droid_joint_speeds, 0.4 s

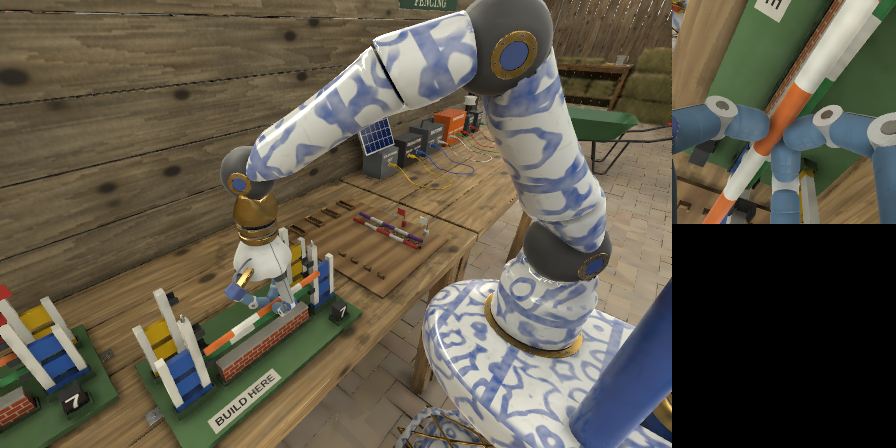R joints -56 29 -16 97 9 56 35, 404 328 984, 0 -1 -100, 100 2 0, 7, tips 0 -18 133, 6 5 132, -6 5 132. Torso joints 554. Base. Camera 37 543 1407, 59 -61 -53, -72 -69 0

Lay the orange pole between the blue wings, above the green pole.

[0.06, -0.01, 0.01, 0.01, 0.05, -0.04, -0.05, 1.00, 0.000, 0.000, 0.000, 0.000, 0.000, 0.000, 0.000, 0.000, 0.000, 0.000, 0.000, 0.000, 0.000]
